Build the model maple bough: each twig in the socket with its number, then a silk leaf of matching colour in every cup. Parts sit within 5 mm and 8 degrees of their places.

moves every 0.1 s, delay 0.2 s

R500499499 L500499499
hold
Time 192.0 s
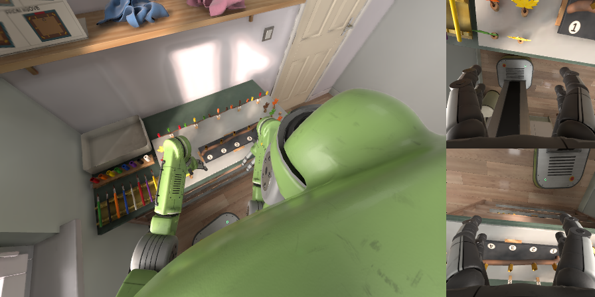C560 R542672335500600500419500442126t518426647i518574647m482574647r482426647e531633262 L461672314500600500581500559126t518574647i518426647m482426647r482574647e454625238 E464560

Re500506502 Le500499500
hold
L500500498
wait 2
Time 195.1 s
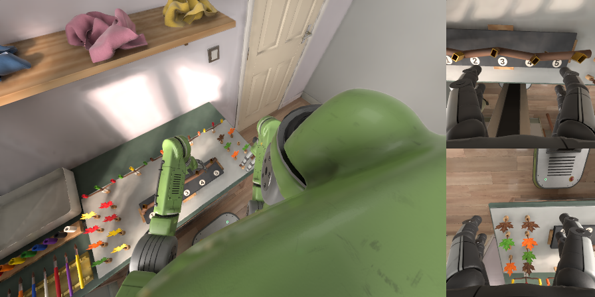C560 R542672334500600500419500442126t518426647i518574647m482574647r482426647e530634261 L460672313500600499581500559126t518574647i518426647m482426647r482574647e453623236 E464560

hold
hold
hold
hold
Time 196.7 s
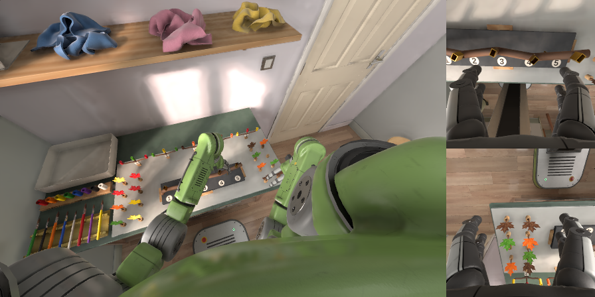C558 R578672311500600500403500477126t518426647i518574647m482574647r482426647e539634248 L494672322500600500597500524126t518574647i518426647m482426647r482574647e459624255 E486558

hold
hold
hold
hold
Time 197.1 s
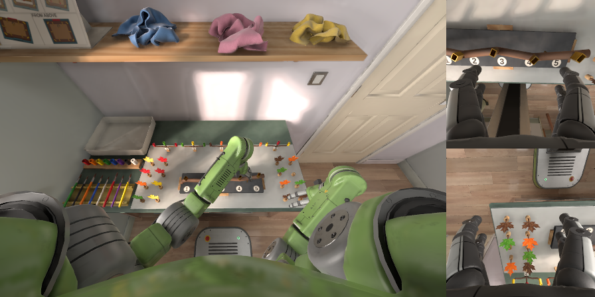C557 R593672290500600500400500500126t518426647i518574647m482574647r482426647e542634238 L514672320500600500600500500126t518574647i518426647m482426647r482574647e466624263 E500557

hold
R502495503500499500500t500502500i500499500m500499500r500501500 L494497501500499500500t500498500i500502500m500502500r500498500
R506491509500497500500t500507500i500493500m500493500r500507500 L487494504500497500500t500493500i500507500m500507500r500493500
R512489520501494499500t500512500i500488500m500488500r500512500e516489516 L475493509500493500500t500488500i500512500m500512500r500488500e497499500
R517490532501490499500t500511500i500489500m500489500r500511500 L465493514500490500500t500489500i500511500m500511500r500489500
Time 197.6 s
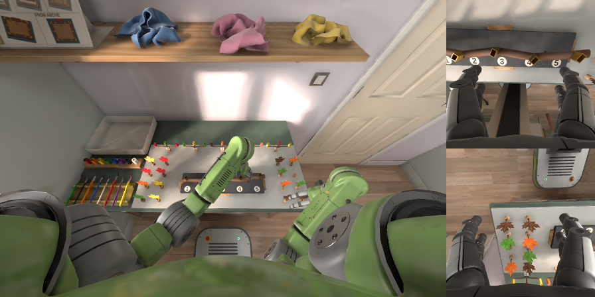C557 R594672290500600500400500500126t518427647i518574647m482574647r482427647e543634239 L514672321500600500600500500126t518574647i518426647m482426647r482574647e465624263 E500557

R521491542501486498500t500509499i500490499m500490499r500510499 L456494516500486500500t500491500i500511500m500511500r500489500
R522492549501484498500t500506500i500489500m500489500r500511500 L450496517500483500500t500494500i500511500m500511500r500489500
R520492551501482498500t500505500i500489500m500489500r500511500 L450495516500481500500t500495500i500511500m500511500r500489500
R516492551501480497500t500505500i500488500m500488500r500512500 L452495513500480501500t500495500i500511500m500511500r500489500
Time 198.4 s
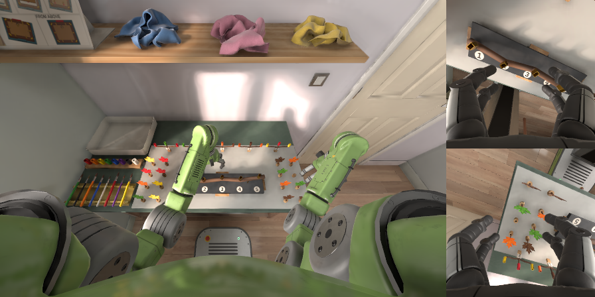C557 R608667323503600501408503460084t518447647i518547647m482547647r482453647e563629263 L482669332501600499591500541085t518554647i518453647m482453647r482547647e456625261 E500557

R498497523501489498500t500509500i500488500m500488500r500512500 L478498502500490501500t500491500i500512500m500512500r500488500
R498498517501492499500t500509500i500488500m500488500r500512500 L484498502500492501500t500491500i500512500m500512500r500488500
R499499508501496499500t500511500i500495500m500495500r500505500 L491499500t500490500i500505500m500505500r500495500
Rt500512500i500495500m500495500r500505500 Lt500488500i500505500m500505500r500495500
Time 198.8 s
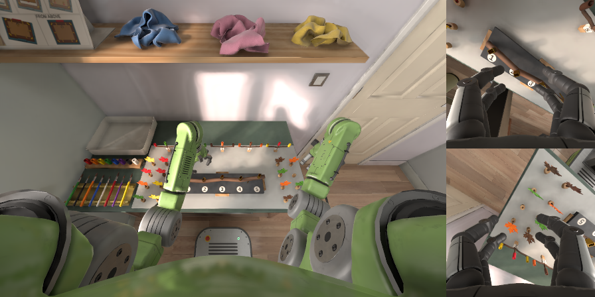C557 R609665338506600503419506442060t518457647i518533647m482533647r482467647e567626273 L469668334500600500581500558061t518543647i518466647m482466647r482534647e453625261 E500557

R499499499t500512500 Lt500488500
Rt500506499i500487497m500487497r500513497 Lt500494498i500513497m500513497r500487497
Rt500502500i500499500m500499500r500501500 Lt500498500i500501500m500501500r500499500
Rt500502500 Lt500498500i500499500m500499500r500501500
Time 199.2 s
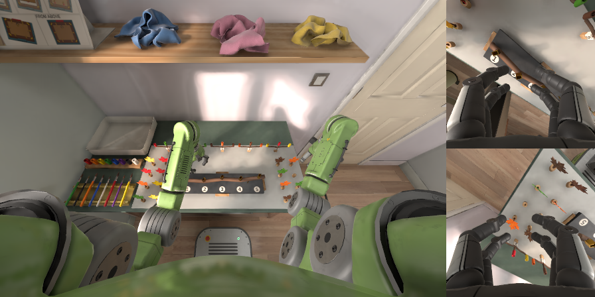C557 R608665340506600503421507439040t518471647i518526647m482526647r482474647e567626275 L467668335500600500579501561040t518530647i518473647m482473647r482527647e453625261 E500557

R499499499
R498498498
hold
hold
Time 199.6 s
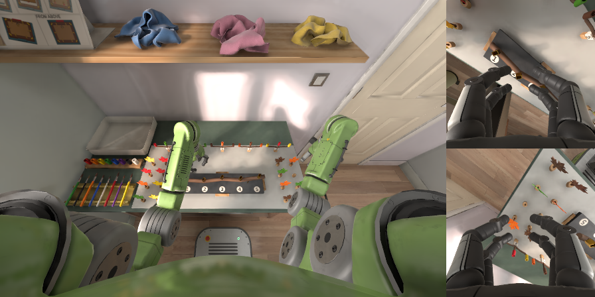C557 R608665340506600503421507439034t518474647i518524647m482524647r482476647e567626275 L467668335499600500579501561034t518526647i518476646m482476646r482524646e453625261 E500557

hold
R499499505500497500500 L493499500500497499500
R498499513500493500500 L487499501501494499500
R495499521500490499500 L481498503501491500500
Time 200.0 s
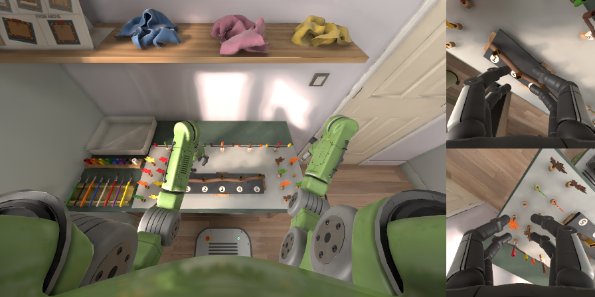C557 R608665340506600504421507439034t518475647i518525647m482525647r482475647e567626275 L467668335499600500579501561034t518525647i518475647m482475647r482525647e453625262 E500557

R493498526500488498500 L475498503500488500500
R489498532500485498500 L467498503500484500500
R484498537500482497500 L462498502500482500500
R480500539500480497500 L459497502500481500500
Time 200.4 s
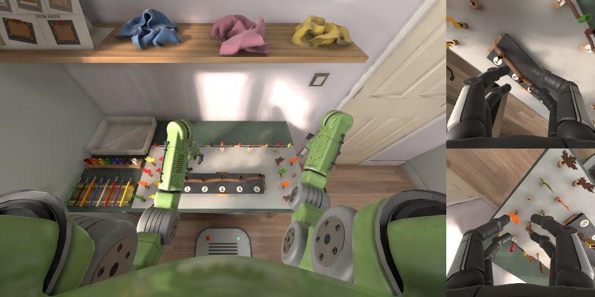C557 R607665348507600504429507430034t518475647i518525647m482525647r482475647e567624280 L460667336500600500571500570034t518525647i518475647m482475647r482525647e451625262 E500557

R477501539500480497500 L458497501500481500500
R474505538500481497500 L457498500500480501500
R471508538500480497500 L455498499500480501500
R469516536500480497500 L453498498500481501500
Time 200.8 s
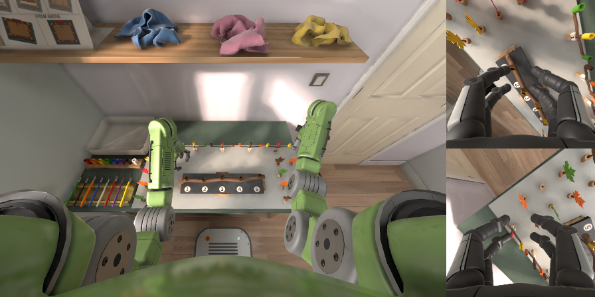C557 R600665364509599505451509413034t518475647i518525647m482525647r482475647e567620291 L444666337501600500550499587034t518525647i518475647m482475647r482525647e448625263 E500557

R470525532500481497500 L451498497500481501500
R476538523500482497500 L449498496500482501500
R483547515500483497500 L449498494500483500500
R491553506500486498500 L455499493500486500500
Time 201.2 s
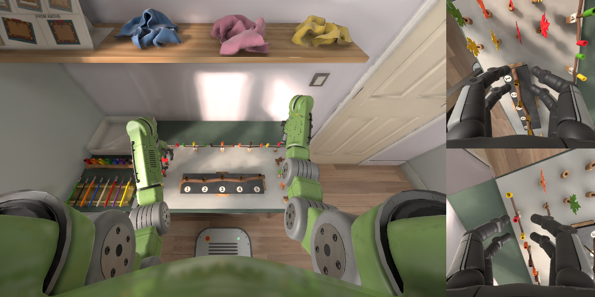C557 R588672379512599506477508403034t518475647i518525647m482525647r482475647e562617300 L425666337500600500524500597034t518525647i518475647m482475647r482525647e444624265 E500557

R497554501501489498500 L463500494500490501500
R500548498501494499500 L475502495500494501500
R500540498 L485503496500496501500
R500528499
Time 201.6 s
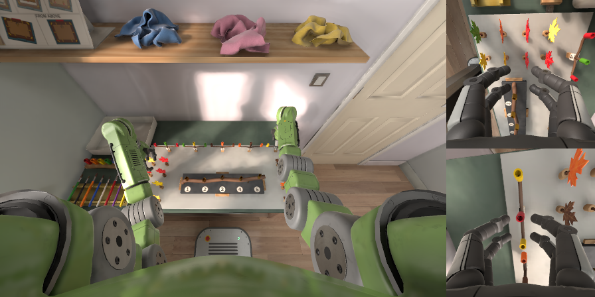C557 R584692384514599507498507400034t518475647i518525647m482525647r482475647e561618304 L406666335501600500504500600034t518525647i518475647m482475647r482525647e439624267 E500557

R500519498
R500509498 L500499499
hold
hold
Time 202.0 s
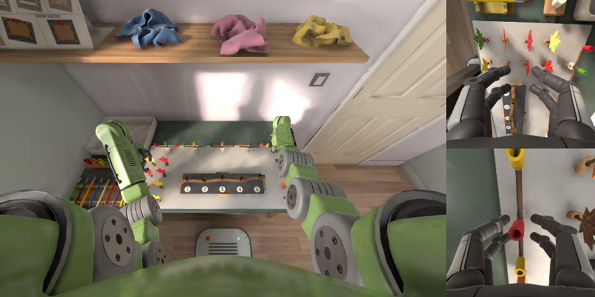C557 R583705384514599507499508400034t518475647i518525647m482525647r482475647e561616307 L402667334500600500500500600034t518525647i518475647m482475647r482525647e437624268 E500557

hold
hold
hold
R501499498 L501500499
